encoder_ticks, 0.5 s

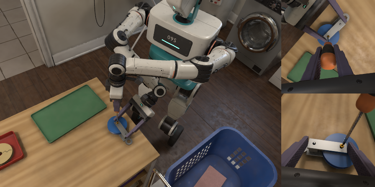R joints 98 -10 -123 93 -127 86 132, 529 12 44, 75 -25 -62, -31 -95 0, 99. L joints 110 -2 -103 56 -66 91 1, 525 -26 194, 0 0 -100, 82 57 0, 29. Torso joints 335. Base. Camera 945 313 999, -53 -29 -79, -58 81 9
3165,1939,648,3109,598,3032,3552,99,3301,2027,880,2689,1295,3078,2060,29,335,0,0,2048

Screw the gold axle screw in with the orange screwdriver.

3163,1939,646,3107,598,3030,3552,89,3335,2016,812,2686,1364,3047,2812,0,335,0,0,2048
